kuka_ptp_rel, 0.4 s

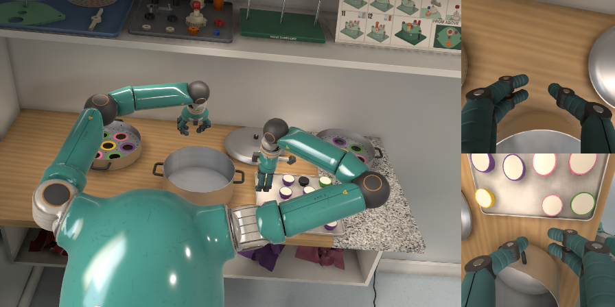R joints 61 109 -12 136 -72 84 52, 376 -302 126, 21 3 -98, -97 -7 -21, 25, tips 0 -22 145, 12 21 146, -12 21 146. L joints 130 26 -82 68 -98 85 -12, 622 -69 126, 42 6 -91, 13 -99 0, 26, tips 0 22 145, 12 -21 146, -12 -21 146. Torso joints 388. Base. Camera -753 -120 1097, 79 -5 -61, 1 -100 10

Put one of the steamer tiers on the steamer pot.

R: PTP_REL {A1 -0.29, A2 0.64, A3 -0.09, A4 -0.03, A5 0.22, A6 -0.67, A7 -0.37}
R: GRIP(25.9)
L: PTP_REL {A1 0.03, A2 -0.14, A3 -0.01, A4 -0.15, A5 0.00, A6 0.03, A7 -0.03}
SET_base({forward -2.0, left 30.7, turn_left 1.92})
